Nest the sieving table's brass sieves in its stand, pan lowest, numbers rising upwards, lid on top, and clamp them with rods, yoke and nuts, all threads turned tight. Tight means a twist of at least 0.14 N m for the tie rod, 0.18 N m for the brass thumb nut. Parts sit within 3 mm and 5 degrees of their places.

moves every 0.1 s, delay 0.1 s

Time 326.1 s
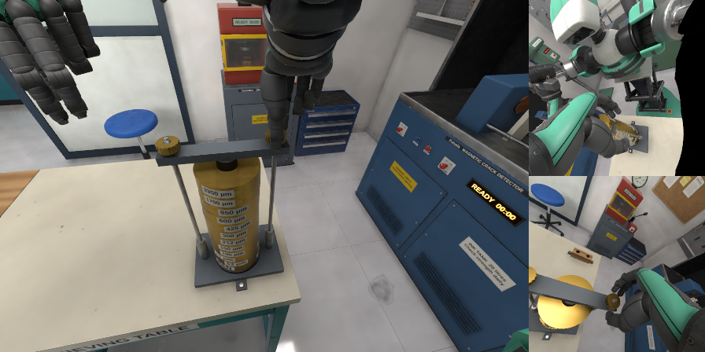C543 R507540319500600500503500600037t515521624i523573625m506573625r490540566l479539559e592504296 L447525309500600500429500570048t515485624i523421625m506422625r490460566l479461559e397510263

R501499500500485500500 L500500500
R501500499499472500500
R501500500499458501500
R502500500500451501500
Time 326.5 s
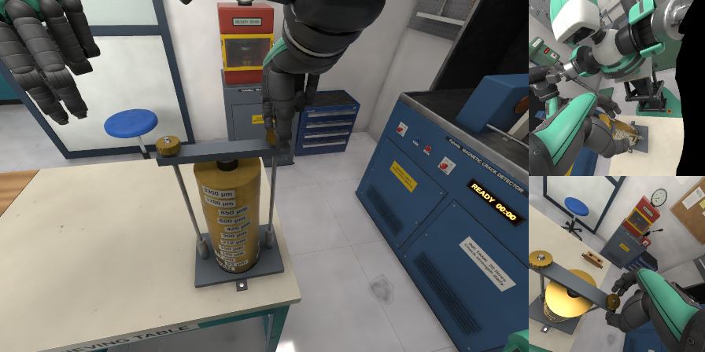C543 R507540319501600500476500597037t515521624i523573625m506573625r490540566l479539559e598508294 L447526309500600500429500570048t515485624i523421625m506422625r490460566l479461559e397510263

R502500501501449501500
R501500501500449501500
R500500501500449500500
R500500501500450500500
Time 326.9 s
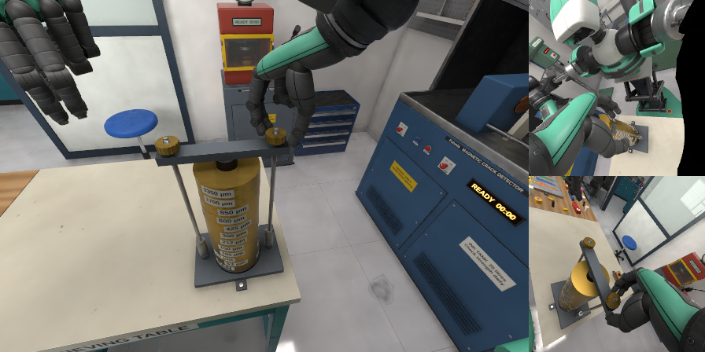C543 R508540319501600500412501548037t515521624i523573625m506573625r490540566l479539559e607521291 L447526309500600500429500570048t515485624i523421625m506422625r490460566l479461559e396510263

R499501501500449500500
R500501501500449501500e479509519
R500500501499449500500
R499500500500449500500
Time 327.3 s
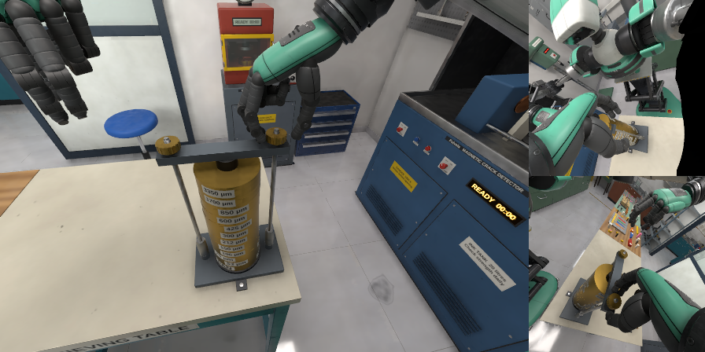C543 R508540319500600500401500485037t515521624i523573625m506573625r490540566l479539559e602524296 L447526309500600500429500570048t515485624i523421625m506422625r490460566l479461559e397510263

R498500500500452500500e466498520
R499500500500470500500
R500499499500489500500
hold
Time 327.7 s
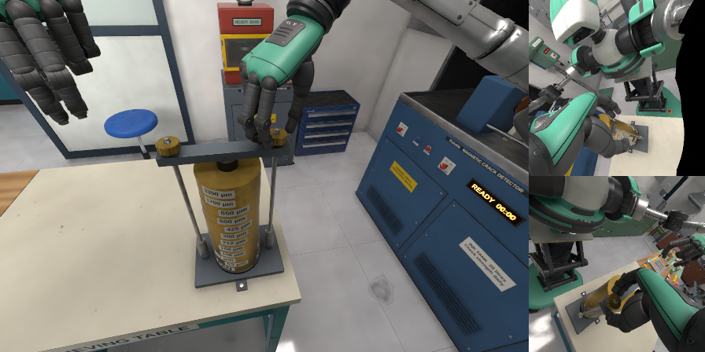C543 R507540320500600500429500430037t515521624i523573625m506573625r490540566l479539559e590525304 L447526309500600500429500570048t515485624i523421625m506422625r490460566l479461559e397510263

hold
R502500500
Rt500502500i500497500m500497500
R501500500t500504500i500495500m500495500
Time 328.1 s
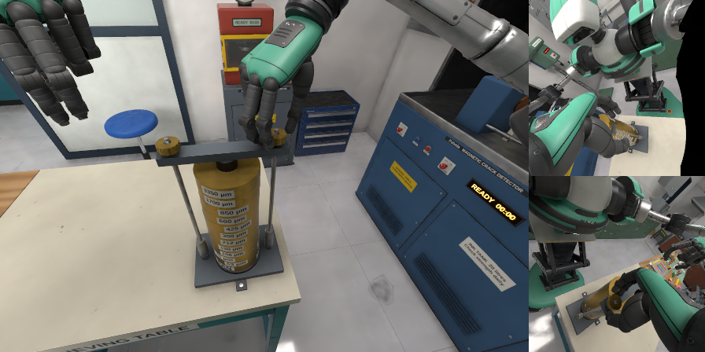C543 R508540319500600500430500429037t515521624i523573625m506573625r490540566l479539559e590525304 L447526309500600500429500570048t515485624i523421625m506422625r490460566l479461559e397510263

Ri500495500m500495500
Rt500504500i500495500m500495500
Ri500495500m500500499
Rt500503500i500497500m500500499
